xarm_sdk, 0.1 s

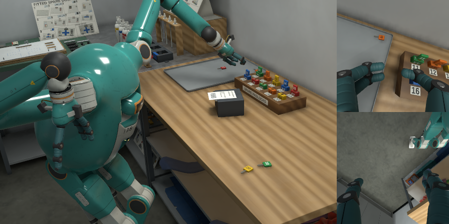R 202 -464 254, 0 0 -100, 0 100 0, 126, tips 0 -75 146, 12 74 147, -12 74 147. L 425 648 97, 52 42 -74, 77 -61 19, 32, tips 0 25 130, 12 -24 131, -12 -24 131. Base. Camera 807 -1254 818, -34 83 -45, 94 34 -8
right.set_servo_cartesian([202.2, -464.0, 254.0, 180.0, 0.0, 180.0])
right.set_gripper_position(850)
right.move_thumb(0.0, -74.9, 145.6)
right.move_index(11.5, 73.7, 146.7)
right.move_middle(-11.5, 73.6, 146.7)
left.set_servo_cartesian([424.9, 648.1, 96.8, 165.3, -40.1, 61.1])
left.set_gripper_position(213)
left.move_thumb(0.0, 25.0, 130.0)
left.move_index(11.5, -23.9, 130.8)
left.move_middle(-11.5, -23.5, 130.7)
base.move(0.0, 0.0, 0.0)

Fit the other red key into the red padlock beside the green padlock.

right.set_servo_cartesian([202.4, -464.1, 253.9, 180.0, 0.0, 180.0])
left.set_servo_cartesian([406.2, 681.0, 95.8, 167.5, -36.6, 61.6])
left.set_gripper_position(212)
left.move_thumb(0.0, 25.1, 129.9)
left.move_index(11.5, -24.0, 130.7)
left.move_middle(-11.5, -22.8, 130.7)
base.move(0.2, -0.2, 0.0)
